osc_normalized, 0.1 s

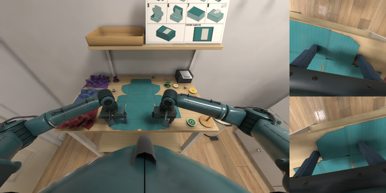R 403 -101 14, 2 4 -100, -2 100 4, 96. L 402 161 14, 1 -4 -100, -1 100 -4, 96. Base. Head 0 46. Camera 109 0 528, 70 0 -72, 0 -100 0

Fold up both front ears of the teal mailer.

[0.001, 0.031, 0.022, 0.027, 0.009, 0.001, -0.75, 0.007, -0.023, 0.021, -0.040, -0.004, 0.001, -0.75, 0.000, 0.000, 0.000, 0.000, 0.000]
